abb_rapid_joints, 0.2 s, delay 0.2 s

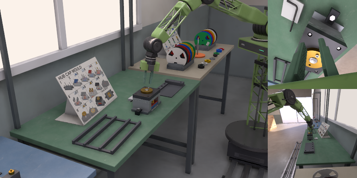R joints -11 64 68 0 38 110, 1095 202 129, 17 3 -99, -98 15 -16, 26. Torso joints 816. Base. Camera 1748 1817 788, -31 -88 -37, -94 34 -2
MoveAbsJ [-11.1,63.7,68.1,-0.3,38.5,109.9], vmax, fine, tool0;
g_MoveTo 26.2;
Set_torso [815.6];
Set_base [0.0,0.0,0.0];

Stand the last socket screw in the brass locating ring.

MoveAbsJ [-9.7,61.7,75.0,-0.1,27.5,74.9], vmax, fine, tool0;
Set_base [-0.1,-0.1,0.0];
